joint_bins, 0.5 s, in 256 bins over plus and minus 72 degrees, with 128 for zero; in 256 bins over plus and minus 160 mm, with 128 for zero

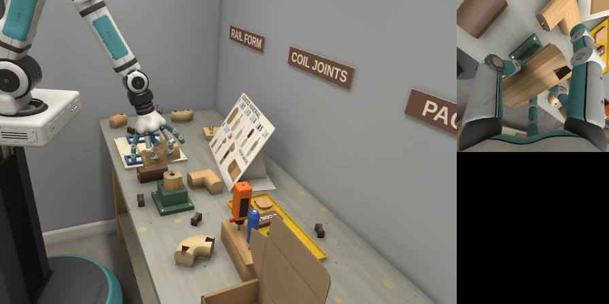R joints -5 14 138 -21 11 91, 481 23 964, 30 -4 -95, 38 -91 16, 55, tips 0 -37 146, 91 -29 145, 20 29 146, -20 29 146, -88 -29 145. Torso joints 744. Base. Camera 639 -1047 1520, 6 89 -45, 100 -3 7

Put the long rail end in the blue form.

90 130 128 119 135 175 64 128 128 128 128 128 128 130 128 127 127 128 128 128 128 128 128 128 128 128
